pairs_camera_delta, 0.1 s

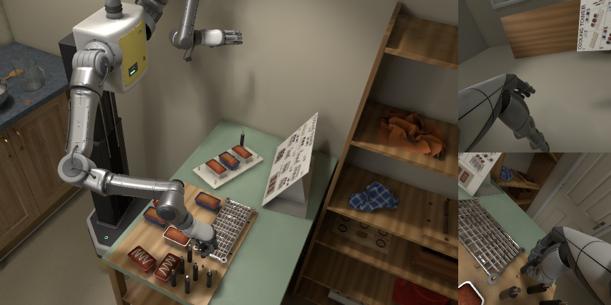R -89 331 1318, -6 75 66, 98 17 -9, 10, tips 16 37 134, 25 62 135, 6 64 135, -11 57 131. L -7 -490 1664, 51 -20 84, -86 -5 51, 104, tips 9 10 133, 25 -112 135, 6 -113 135, -11 -113 131. Camera 1245, 7 -75 -66

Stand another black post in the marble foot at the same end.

R: position x=+14 y=-27 z=+21 rotation rx=+0.4 ry=-3.0 rz=-2.6 grip=-10 thumb thumb_x=+1 thumb_y=+19 thumb_z=-6 index index_x=-2 index_y=-12 index_z=-5 middle middle_x=+0 middle_y=-8 middle_z=-3 ring ring_x=+0 ring_y=+1 ring_z=+0 | L: position x=+0 y=+0 z=+0
